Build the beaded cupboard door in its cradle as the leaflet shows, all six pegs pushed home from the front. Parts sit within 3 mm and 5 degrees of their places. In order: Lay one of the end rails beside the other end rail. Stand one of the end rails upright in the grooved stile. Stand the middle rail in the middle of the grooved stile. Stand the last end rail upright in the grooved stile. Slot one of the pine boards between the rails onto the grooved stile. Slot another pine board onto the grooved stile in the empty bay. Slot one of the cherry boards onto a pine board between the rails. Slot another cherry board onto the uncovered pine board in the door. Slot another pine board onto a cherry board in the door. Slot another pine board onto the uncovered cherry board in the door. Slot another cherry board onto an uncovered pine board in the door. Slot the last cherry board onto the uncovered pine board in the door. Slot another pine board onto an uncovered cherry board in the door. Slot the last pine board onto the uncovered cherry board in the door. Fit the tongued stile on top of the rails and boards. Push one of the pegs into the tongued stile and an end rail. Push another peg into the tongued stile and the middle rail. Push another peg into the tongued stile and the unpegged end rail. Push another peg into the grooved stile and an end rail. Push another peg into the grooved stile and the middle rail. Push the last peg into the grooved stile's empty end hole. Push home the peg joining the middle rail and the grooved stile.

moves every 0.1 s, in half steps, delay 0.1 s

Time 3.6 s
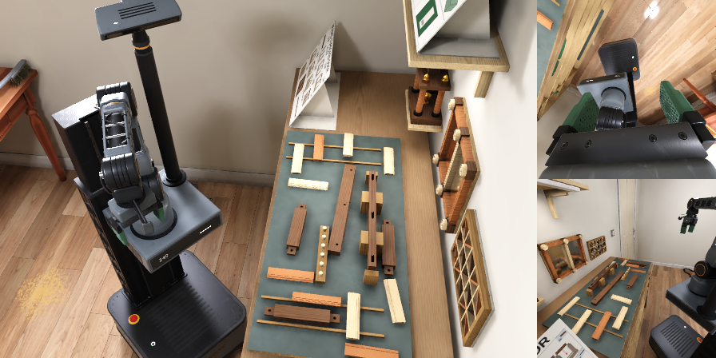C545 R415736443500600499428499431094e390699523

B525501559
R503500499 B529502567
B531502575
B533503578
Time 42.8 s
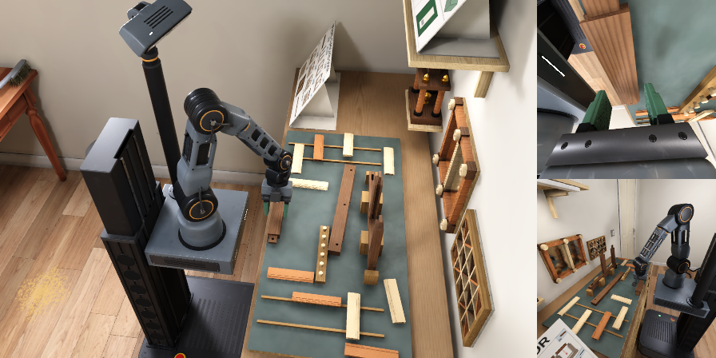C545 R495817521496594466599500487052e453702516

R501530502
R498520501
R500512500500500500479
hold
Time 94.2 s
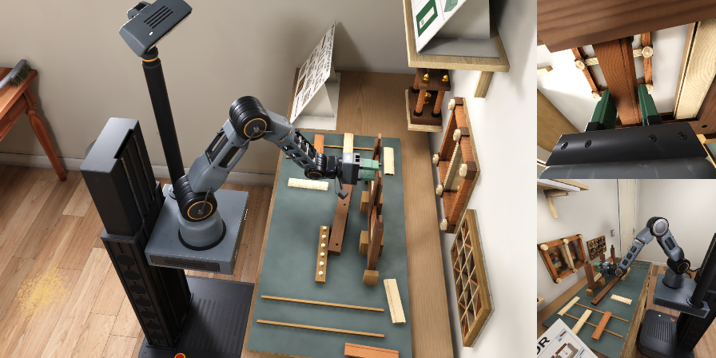C545 R577784536599499487501600499035e481718525

R499540498
R499526498
R500512500502500499510
R500504500500500500504
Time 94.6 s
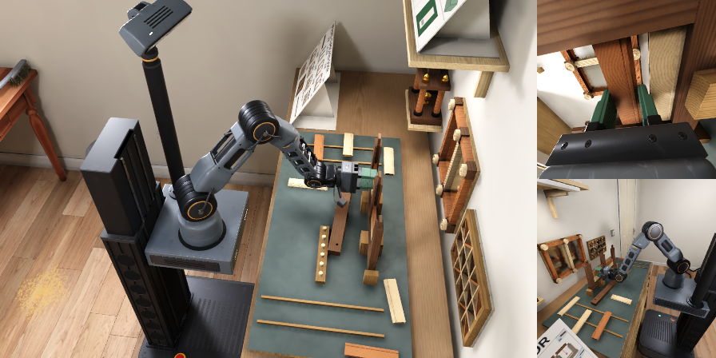C545 R577792536599499487501600499035e485721526

R498500501
R494500501
R487498500
R472490497501500502500
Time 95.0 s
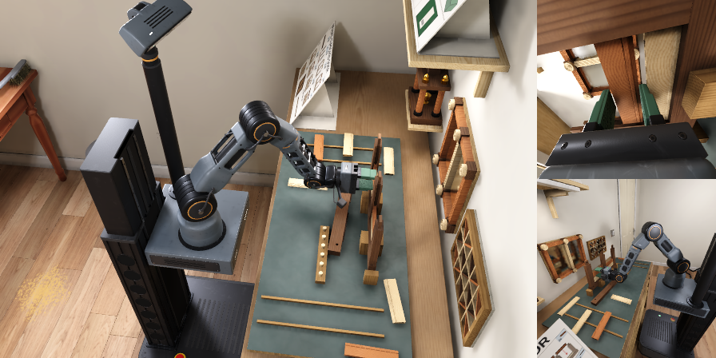C545 R576792536599499487501600499039e484721527

R460478490
R456456472504500505500
R459436455505498511500
R470422439507498515500
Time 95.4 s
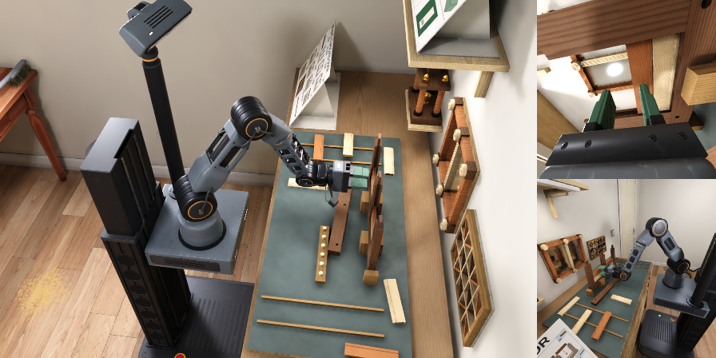C545 R569787534599501487499600501039e477714524

R483416429508500516500
R499416421506500517500
R511418414504500518507
R524424408504502518500
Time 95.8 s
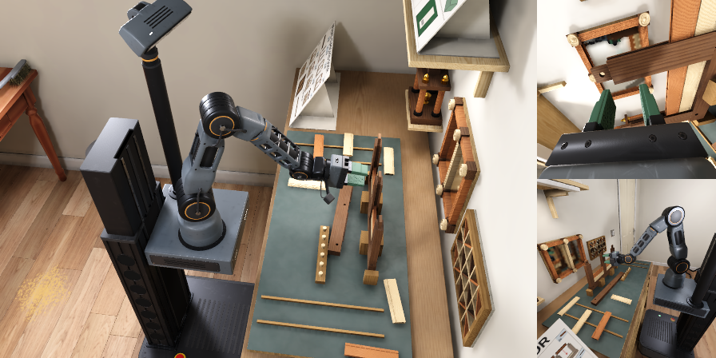C545 R565766516598515488485599506039e453701509

R531430404502504519500
R537440399498504521500
R542448395496504524500
R545462391495504527500
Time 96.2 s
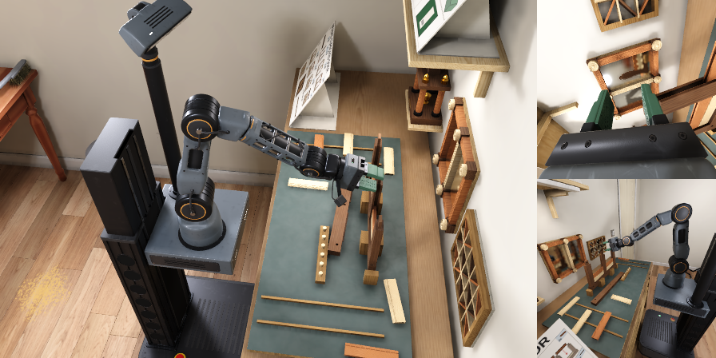C545 R572752494594530486471595506046e449701505

R545472391495502528500
R541488389496502530500
R537504388497502532500
R532520393499502536500
